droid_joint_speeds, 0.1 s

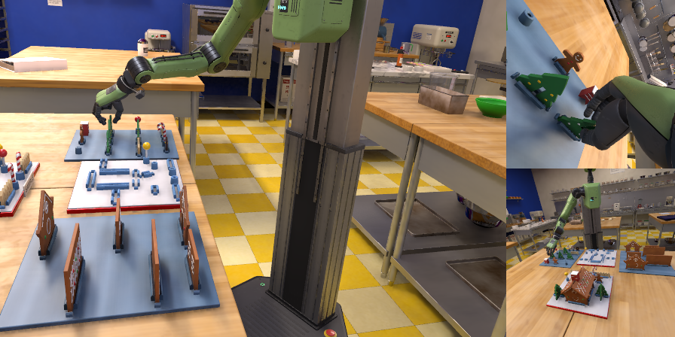R joints -4 39 92 -67 29, 424 -504 60, -20 -37 -91, 89 -46 -1, 19, tips 16 31 123, 23 65 125, 6 66 124, -10 41 64. Torso joints 901. Base. Camera 1034 847 471, -65 -67 -36, -74 67 8

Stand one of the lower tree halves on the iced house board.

[0.00, 0.00, 0.00, 0.00, 0.00, 0.74, -0.004, -0.058, 0.014, 0.004, 0.027, 0.009, 0.000, 0.024, 0.009, 0.000, 0.001, 0.018, 0.000, 0.000, 0.000, 0.00]
